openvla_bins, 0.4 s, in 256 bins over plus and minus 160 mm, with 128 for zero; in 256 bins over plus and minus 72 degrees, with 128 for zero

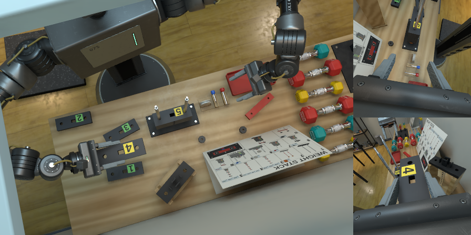R -193 117 962, 88 -17 45, 27 95 -17, 56. L 222 -106 1063, -62 32 72, -28 -94 18, 72. Base. Camera 1311, 0 -18 -98

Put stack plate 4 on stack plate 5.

167 67 105 128 129 127 106 128 128 128 128 128 128 167 128 128 128
